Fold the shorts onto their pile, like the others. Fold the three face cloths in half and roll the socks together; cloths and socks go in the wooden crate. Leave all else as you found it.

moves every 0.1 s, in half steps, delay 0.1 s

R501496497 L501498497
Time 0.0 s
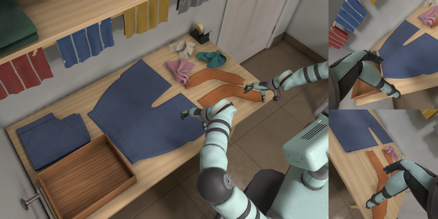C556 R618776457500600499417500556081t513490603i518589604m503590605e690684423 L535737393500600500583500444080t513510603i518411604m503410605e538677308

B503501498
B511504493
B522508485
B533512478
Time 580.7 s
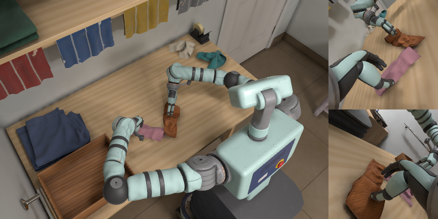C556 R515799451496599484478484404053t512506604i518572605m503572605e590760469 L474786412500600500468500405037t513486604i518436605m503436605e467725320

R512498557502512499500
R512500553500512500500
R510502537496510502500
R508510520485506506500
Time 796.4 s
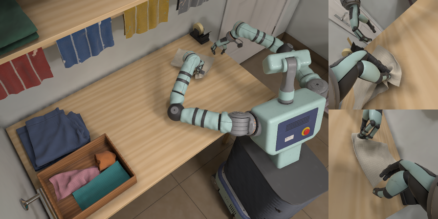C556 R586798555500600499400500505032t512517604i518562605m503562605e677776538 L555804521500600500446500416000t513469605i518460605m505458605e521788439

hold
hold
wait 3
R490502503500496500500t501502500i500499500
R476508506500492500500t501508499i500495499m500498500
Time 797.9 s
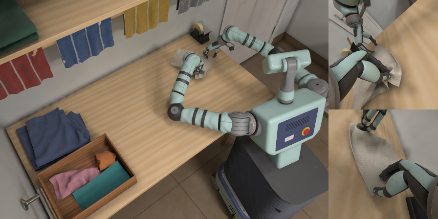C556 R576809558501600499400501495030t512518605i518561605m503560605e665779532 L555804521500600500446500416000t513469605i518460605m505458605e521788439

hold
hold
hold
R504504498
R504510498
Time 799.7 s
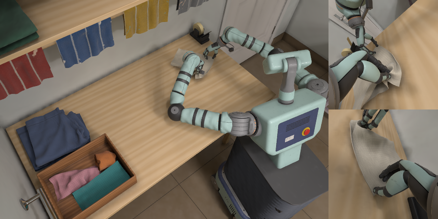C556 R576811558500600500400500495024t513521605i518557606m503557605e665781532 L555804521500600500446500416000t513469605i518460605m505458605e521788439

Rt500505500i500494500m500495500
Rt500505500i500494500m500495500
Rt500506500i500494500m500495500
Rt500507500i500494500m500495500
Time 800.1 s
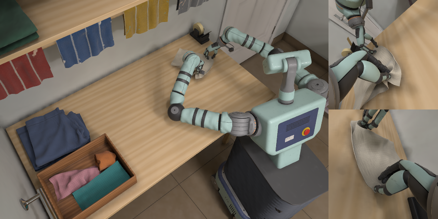C556 R576811558500600500400500495014t512524605i518551606m503551605e665781532 L555804521500600500446500416000t513469605i518460605m505458605e521788439

Rt500507500i500493500m500495500
R504504500t500508499i500493499m500495500
Rt500509499i500492498m500495500
Rt500504499m500494500
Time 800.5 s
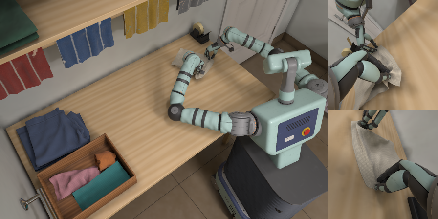C556 R576810558500600500400500495004t513529606i518545606m503546606e665781532 L555804521500600500446500416000t513469605i518460605m505458605e521788439

Rt500510497m500497498
Rt502524491i498488495m501492496
Rt504535483i497482490m501488493
Rt504535480i497480488m501487493
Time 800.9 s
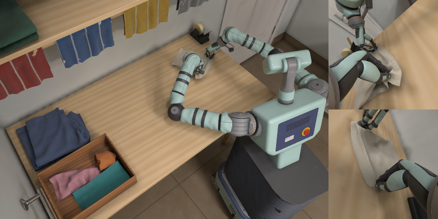C556 R576811558500600500400500495000t513533605i518539604m503544605e665781532 L555804521500600500446500416000t513469605i518460605m505458605e521788439

hold
hold
Ri497479488
hold
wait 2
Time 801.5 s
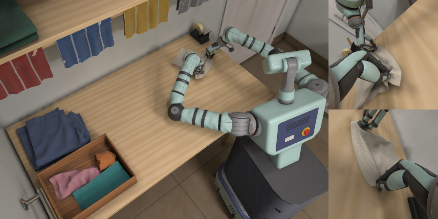C556 R576811558500600500400500495000t513534605i518539604m505544605e665781532 L555804521500600500446500416000t513469605i518460605m505458605e521788439

hold
hold
hold
R504490498500504500500 L502490499500494500500
R504476495500506500500 L500480500500486500500
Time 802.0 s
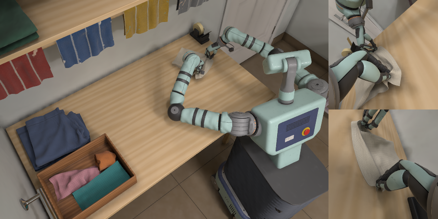C556 R576810558500600500400500496000t513534605i518539604m505544605e665781532 L555804521500600500446500416000t513469605i518460605m505458605e521788439

R505464493501508502500 L499474498500482500500
R506456490501510502500 L500470496500478500500
R507454487500512500500 L498470496500476500500
R507456487500514500500 L496470500501474502500
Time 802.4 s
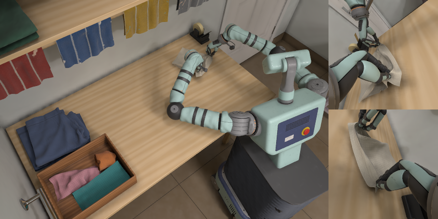C556 R577803557500600500400500503000t513534605i518538604m505544605e667778533 L554798521500600500460500408000t513469605i518460605m505458605e520784438

R508456489500518500500 L496470500501470502500
R510456488500522500500 L494466501500468500500
R510458486500522500500 L492466502500468500500
R510460486500522500500 L492468502500468500500
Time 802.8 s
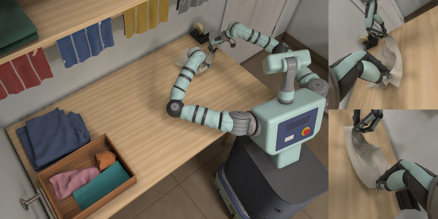C556 R578794554500600500402500518000t513534605i518538604m505544605e669772534 L552792522500600500482500402000t513469605i518460605m505458605e520778437

R510464486500522500500 L490470503500468500500
R510468486500520500500 L490470503500470500500
R510470486500520500500 L490472503501474502500
R509474486498518501500 L490476503501476502500
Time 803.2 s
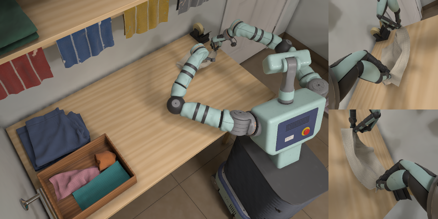C556 R580786551500600501406500533000t512534605i518538604m505544605e671766535 L550786523500600500506500400000t513469605i518460605m505458605e520771438

R510480488500514500500 L492478502500478500500
R508484489500512500500 L494480501500482500500
R505490493 L496488500501490502500
R504496498500502500500 L500494500
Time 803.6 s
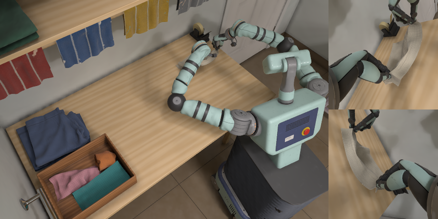C556 R581783549500600500410500543000t512534605i518538604m505544605e672762535 L547782523500600500521500402000t513469605i518460605m505458605e521767439

R504498498 L504496498500500500500
hold
hold
R504488500 L501492497
R507482501 L498488496
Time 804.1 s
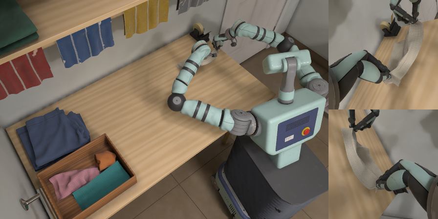C556 R581783549500600500410500544000t512534605i518538604m505544605e672762535 L547782523500600500521500402000t513469605i518460605m505458605e521767439

R507480501 L497486495497498499500
R507482501 L499486494
L501490497500500500500
hold
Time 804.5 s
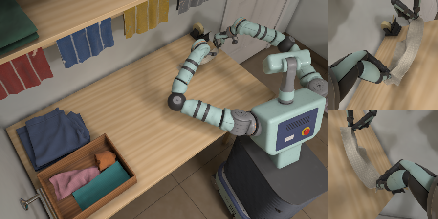C556 R582779549500600500410500544000t512534605i518538604m505544605e673760535 L546780522500600499522499402000t513469605i518460605m505458605e521766439

hold
hold
R504490498501498502500 L503492496
R504476495e501486493 L504478495e504482498
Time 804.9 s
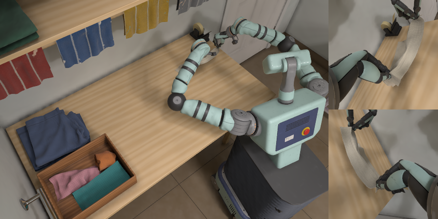C556 R582779549500600500410500543000t512534605i518538604m505544605e673760535 L546779522500600500521499402000t513469605i518460605m505458605e521766439

R506460495e498466483 L506460495503500501500e510458493
R505446493503500501500e496456475 L505446493e512444489
R505442493e493454474 L505442493e514442493
R504448498e492458475 L504448498e515446499
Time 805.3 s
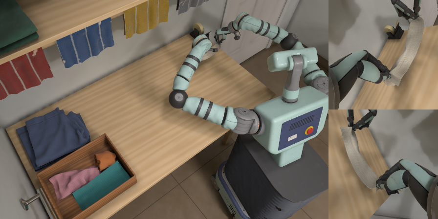C556 R582769548500600502410499543000t512534605i518538604m505544605e673753532 L547770521500600501521501402000t513469605i518460605m505458605e522757436

R501458502e492462475 L501456502e513454500
R501462502e492462477 L501460502e512456498
R502464499e493466479 L503464501e512460498
R504464498e493468479 L504462498e512462498
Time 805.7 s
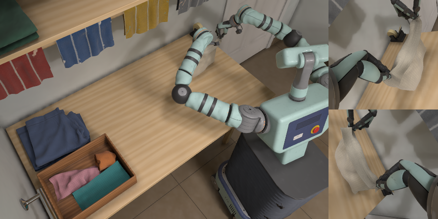C556 R582760549500600501410499543000t512534605i518538604m505544605e672743526 L547760522500600500521500402000t513469605i518460605m505458605e525745434

R504462500e492466477 L504464498e512462498
R504464500e490466476 L503464501e513460500
R503462501e489466474 L501460502e513458500
R503466501e486468473 L501464502e514462502
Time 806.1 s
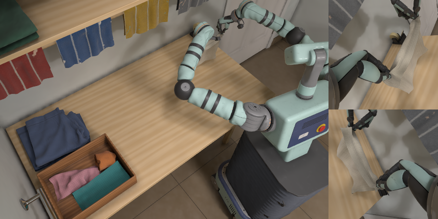C556 R582752549500600501410499543000t512534605i518538604m505544605e671734522 L547752522500600501521501402000t513469605i518460605m505458605e527735433

R503474501e486472473 L503474501498500501500e513466500
R503486501498502501500e486482478 L503486501e510474502
R503498501e488500490 L501496502
R503502501500500500500
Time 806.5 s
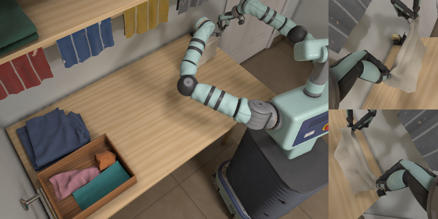C556 R582748549500600500410499543000t512534605i518538604m505544605e669728517 L546748522500600500521500402000t513469605i518460605m505458605e530727432

hold
hold
R504492495500500500500
L506492495
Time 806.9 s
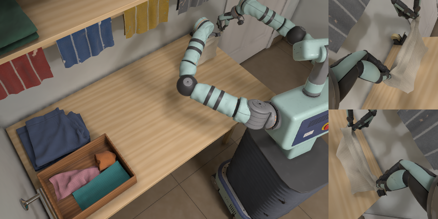C556 R582749550500600500410500543000t512534605i518538604m505544605e669729517 L546749523500600500521500402000t513469605i518460605m505458605e530727432

hold
hold
R504496498
hold
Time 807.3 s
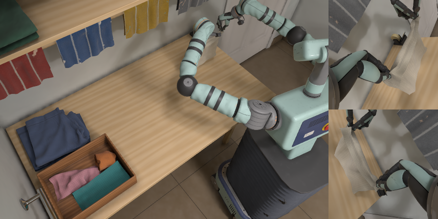C556 R582748550500600500410500543000t512534605i518538604m505544605e668729516 L546748522500600500521500402000t513469605i518460605m505458605e530727432

hold
hold
hold
hold
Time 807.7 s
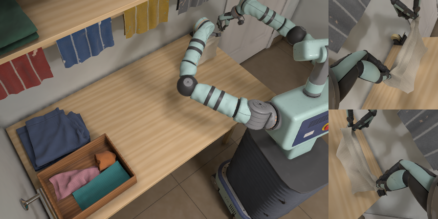C556 R582748549500600500410500543000t512534605i518538604m505544605e669729517 L546748522500600500521500402000t513469605i518460605m505458605e530727432

hold
hold
hold
hold
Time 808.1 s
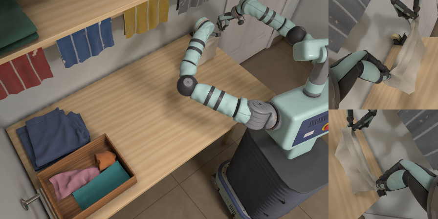C556 R582748549500600500410500543000t512534605i518538604m505544605e669729517 L546748522500600500521500402000t513469605i518460605m505458605e530727432

hold
hold
hold
hold
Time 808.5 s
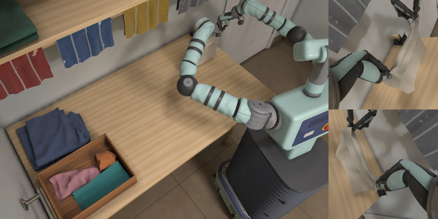C556 R582748549500600500410500543000t512534605i518538604m505544605e669729517 L546748522500600500521500402000t513469605i518460605m505458605e530727432

hold
R506508495 L503508494
R510522493 L506522490
R512530489 L507528487
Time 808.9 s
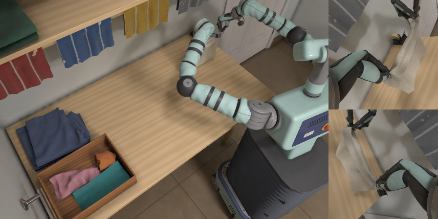C556 R582750549500600500410500543000t512534605i518538604m505544605e669730517 L546750522500600500521500402000t513469605i518460605m505458605e529728432

R514532488 L510530484
R517532485 L513532482
R518532479 L517532480
R522532473 L522532473
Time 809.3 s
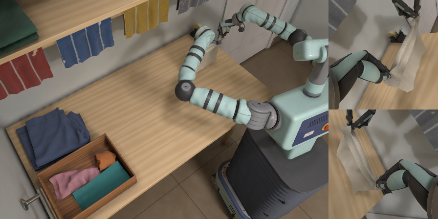C556 R585758546500600500410500543000t512534605i518538604m505544605e674736519 L548758518500600500521500402000t513469605i518460605m505458605e528731428

R525532471 L525532471
R526534468 L526532468499500498500
R528536467497500499500 L527534466
R527538466 L528536467
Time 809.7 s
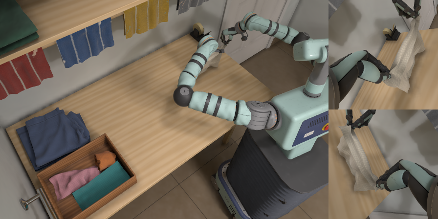C556 R590766540500600500410500543000t512534605i518538604m505544605e681742522 L553766512500600500521500402000t513469605i518460605m505458605e526733423

R527538466498500496500 L528538467497500499500
R530538466 L529540465496500500500
R529540465498500496500 L529540465496500500500
R529540465 L529538465
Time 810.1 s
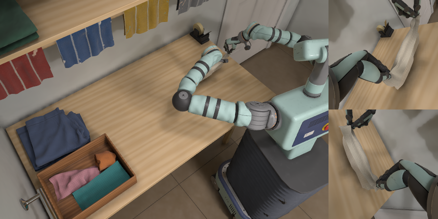C556 R595776532502600499410502544000t512534605i518538604m505544605e687748523 L559776504500600498521498402000t513469605i518460605m505458605e525736419

R529538465498500496500 L529538465497500499500
R529538465 L529538465496500497500
R529538465498498496500 L529536465
R529536465 L529536465496500500500
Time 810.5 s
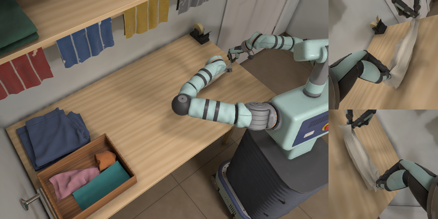C556 R601785524504600499410504544000t512534605i518538604m505544605e693754523 L565785497502600496521496402000t513469605i518460605m505458605e524739416

R527534466496500497500 L528534467
R525532466 L526532468497500499500
R526530468499500498500 L526530468497500499500
R525528469 L525528469497500499500
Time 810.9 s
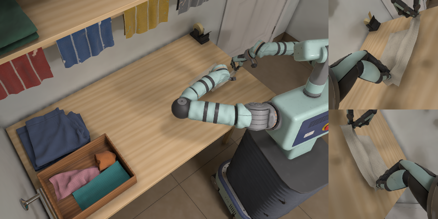C556 R607793517505600497410506543000t512534605i518538604m505544605e698759522 L571793489502600494521494403000t513469605i518460605m505458605e524743414

R523526470499500498500 L523526470
R522522473 L522522473
R521520475 L521520475
R519518476 L519518476
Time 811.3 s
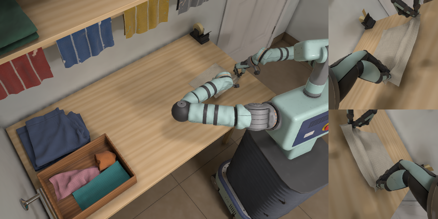C556 R612799511506600497410507543000t512534605i518538604m505544605e701763521 L575799483502600493521493403000t513469605i518460605m505458605e524746413

R517514480 L518514479
R511506487 L511506487
hold
hold
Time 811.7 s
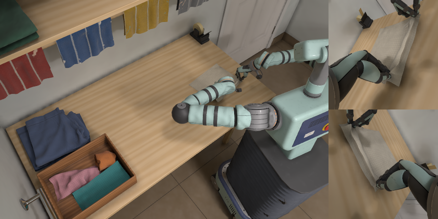C556 R615802507506600497410507543000t512534605i518538604m505544605e704766520 L578802480502600493521493403000t513469605i518460605m505458605e525749412

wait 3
R500498500
hold
L502498499
hold
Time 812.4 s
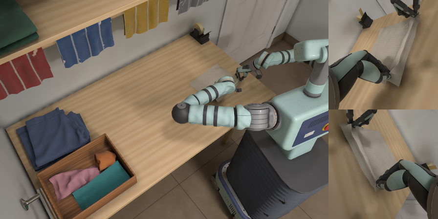C556 R614803508506600497410507543000t512534605i518538604m505544605e704766520 L578802480502600493521493403000t513469605i518460605m505458605e525749412

hold
R502504499 L502504499
R500514500 L500512500
R500520500 L500518500501500502500
R501520502 L499520503
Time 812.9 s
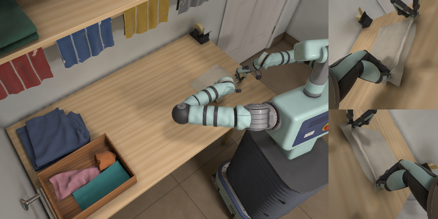C556 R614804508506600496410507543000t512534605i518538604m505544605e704767520 L578804480502600493521493403000t513469605i518460605m505458605e525750412

R502518499503500501500 L501520502
R502516499 L500516500
hold
hold
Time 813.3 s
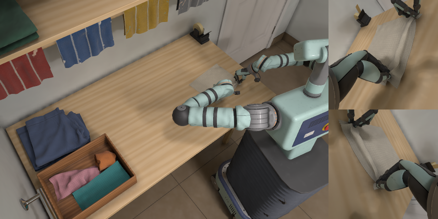C556 R614809508506600498410507543000t512534605i518538604m505544605e704770518 L577809480501600494521493403000t513469605i518460605m505458605e525754412

L502498499
hold
R502498499 Li497522487
Rt503522489i499492495m499495496 Lt502478489i499512494m499502497
Rt501497498i501513502m499511500 Lt500501498i500488501m499488500
Rt500479500i502524502m499520500 Lt500519500i501474501m499477501
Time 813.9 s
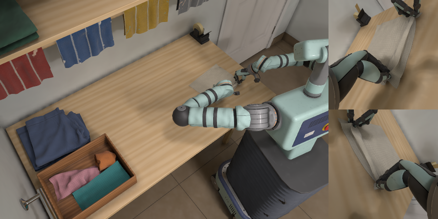C556 R614809508506600498410506543000t512534605i517539604m504544605e704770518 L577809480501600494521493403000t513469604i517460605m504458605e526754411

Rt501473501i501523501m500519501 Lt500523501i502474500m500480501
Rt500479501i500519500m500515500 Lt500519501i501481499m500484500
Rt500491500i499512499m500507500 Lt500508500i500493499m500493500
Ri500508499
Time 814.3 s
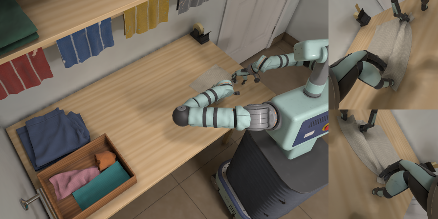C556 R614809508506600498410506543038t513513605i518563606m504565605e704770518 L577809480501600494521493403040t513487605i518434605m504436605e526754411

Ri500506499m500501500
hold
hold
Ri499500500
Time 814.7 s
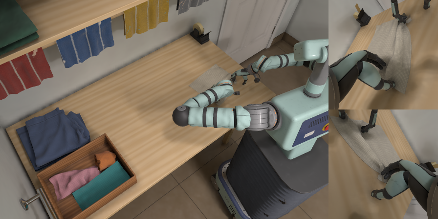C556 R614809508506600498410506543046t513511605i518571605m503568605e704770518 L577809480501600494521493403044t513489604i518432605m504433605e526754411

hold
Ri500499501
Ri500498501
hold
R506496495i500498500
R513494491500502500500i500498500
R519494488498504501500
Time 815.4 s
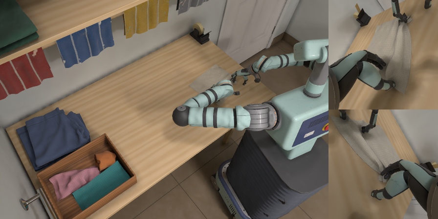C556 R615809507506600498410506544045t513511605i517569606m503568605e705770518 L577809480501600494521493403044t513489604i518432605m504433605e526754411

R521494484499504503500
R523494484501506502500
R523496484501506502500
R524498485501506502500
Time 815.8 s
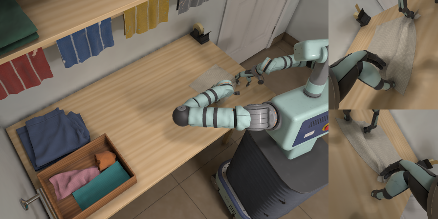C556 R619809504505600497412505547044t513511605i517568606m503568605e708771518 L577809480501600494521493403044t513489604i518432605m504433605e526754411

R524498485501506502500
R520498487
R515498490500502500500
R511498494
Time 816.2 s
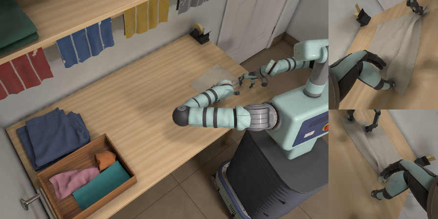C556 R623809502503600498414504550044t513511605i517568606m503568605e712772517 L577809480501600494521493403044t513489604i518432605m504433605e526754411

R505498497500502500500
hold
hold
Ri500495500m500506500
Ri501491501
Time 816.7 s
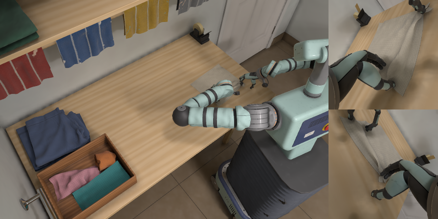C556 R624809501503600498414504551044t513511605i517568606m503568605e712772517 L577809480501600494521493403044t513489604i518432605m504433605e526754411

Ri501490501
Ri501490500
Ri500488498
Ri499487498
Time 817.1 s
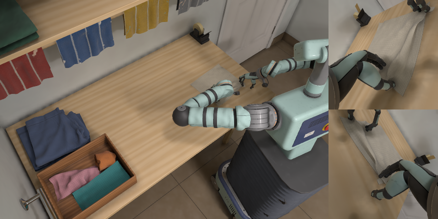C556 R624809501503600498414504551042t513511605i518557607m503574605e712772517 L577809480501600494521493403044t513489604i518432605m504433605e526754411

Ri499488497
hold
hold
hold
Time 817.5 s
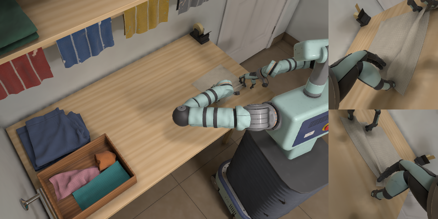C556 R624809501503600498414504551035t513511605i518543603m503574605e712772517 L577809480501600494521493403044t513489605i518432605m504433605e526754411

hold
hold
R500488500
R500478500
R500474500503500501500
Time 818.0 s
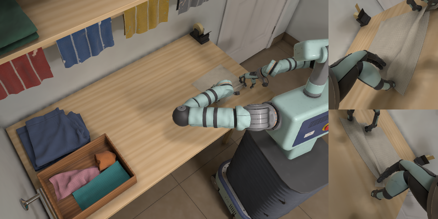C556 R624807501503600498414504551034t513511605i518542603m503574605e712772517 L577809480501600494521493403044t513489604i518432605m504433605e526754411

R500476500
R501484497
hold
hold
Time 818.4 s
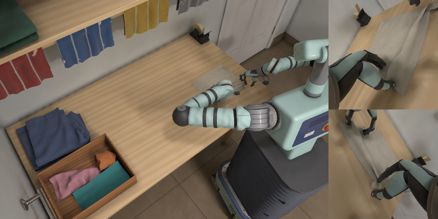C556 R624804501503600499414503551034t513511605i518542603m503574605e711769519 L577809480501600494521493403044t513489604i518432605m504433605e526754411

hold
R507488510t500506500i500520502m500494500 L495486498501500502500t500494500i500505500m500505500
R512480523501498502500m500489500 L488474499504500503500
R516476530502498504500t500501500i500515502m500495500 L484466499507502501500i500505500m500505500
R518474531502500504500t500504499i500502500m500501500 L482462500507502501500t500496500m500502500
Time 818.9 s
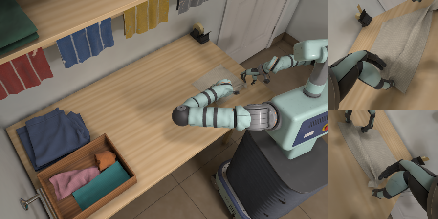C556 R625802504502600499414503551035t513515605i518556605m503569605e713767519 L576807480500600495521495402037t513486605i518436605m504436605e525752410

R517476527t500502500i500502500m500496500 L482466500505500502500t501487498i500508499m500504499
R515478524501500502500 L485470501505500502500t500497500i500501500m500502500
R509486513i500502500 L493482499t500502500m500499500
hold
